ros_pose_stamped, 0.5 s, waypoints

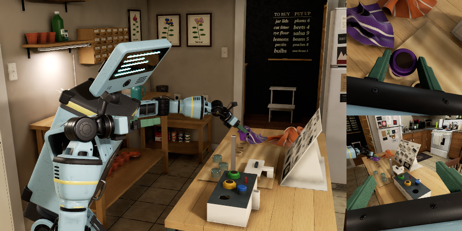R 294 -316 416, 72 69 -7, 69 -71 15, 110. L 690 635 107, 71 25 -66, 33 -94 -1, 48. Base. Camera 475 -1387 703, -8 97 -24, 100 8 -2
right_pose: {position: {x: 0.2937, y: -0.3159, z: 0.4160}, orientation: {x: -0.655, y: -0.323, z: -0.651, w: 0.207}}
right_gripper: {position: 0.1100}
left_pose: {position: {x: 0.6905, y: 0.6347, z: 0.1068}, orientation: {x: -0.899, y: -0.151, z: -0.404, w: 0.074}}
left_gripper: {position: 0.0482}
base: {forward: 0.0000, left: 0.0000, turn_left: 0.000}

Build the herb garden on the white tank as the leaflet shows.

right_pose: {position: {x: 0.2940, y: -0.3157, z: 0.4157}, orientation: {x: -0.655, y: -0.323, z: -0.651, w: 0.207}}
left_pose: {position: {x: 0.6276, y: 0.4749, z: 0.1512}, orientation: {x: -0.912, y: -0.053, z: -0.407, w: 0.031}}
left_gripper: {position: 0.0424}
base: {forward: 0.0001, left: 0.0001, turn_left: 0.000}
